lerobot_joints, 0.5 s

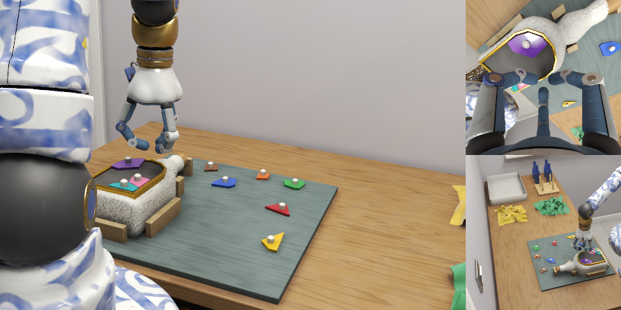R joints -46 19 -10 107 4 55 73, 394 265 131, -1 0 -100, 78 -62 -1, 19, tips 0 -17 133, 15 8 133, -15 9 133. Torso joints 477. Base. Camera -115 -420 456, 67 65 -36, 71 -70 5
{"j1.pos": -46.1, "j2.pos": 19.4, "j3.pos": -9.6, "j4.pos": 106.8, "j5.pos": 4.4, "j6.pos": 54.7, "j7.pos": 72.9, "grip.pos": 13, "thumb_x.pos": 0.0, "thumb_y.pos": -17.5, "thumb_z.pos": 132.9, "index_x.pos": 15.1, "index_y.pos": 8.4, "index_z.pos": 132.7, "middle_x.pos": -14.7, "middle_y.pos": 8.7, "middle_z.pos": 132.7, "t1.pos": 476.8, "forward.pos": 0.0, "left.pos": 0.0, "turn_left.pos": 0.0}

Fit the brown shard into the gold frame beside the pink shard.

{"j1.pos": -41.2, "j2.pos": 41.4, "j3.pos": -11.4, "j4.pos": 77.5, "j5.pos": 9.4, "j6.pos": 61.7, "j7.pos": 80.5, "grip.pos": 13, "thumb_x.pos": 0.0, "thumb_y.pos": -17.6, "thumb_z.pos": 133.0, "index_x.pos": 15.6, "index_y.pos": 8.4, "index_z.pos": 133.1, "middle_x.pos": -14.8, "middle_y.pos": 8.8, "middle_z.pos": 132.8, "t1.pos": 476.7, "forward.pos": 0.1, "left.pos": -0.1, "turn_left.pos": 0.0}
